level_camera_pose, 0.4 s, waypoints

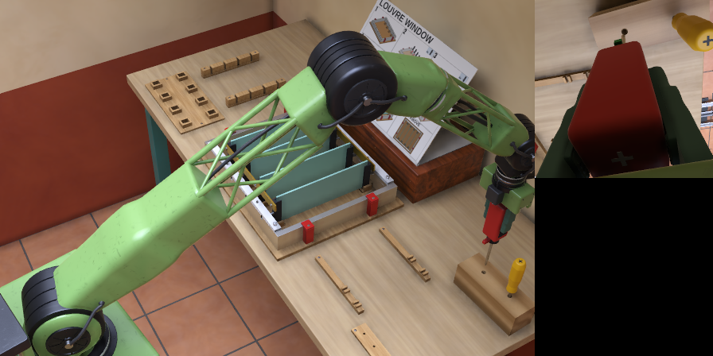R 505 1260 1177, 0 100 1, 54 1 -84, 42. Base. Camera 1493, 0 69 73, 100 1 0
R626815544500600501554501416042 B500500500

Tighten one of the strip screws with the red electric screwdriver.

R619804565501600501550501413028
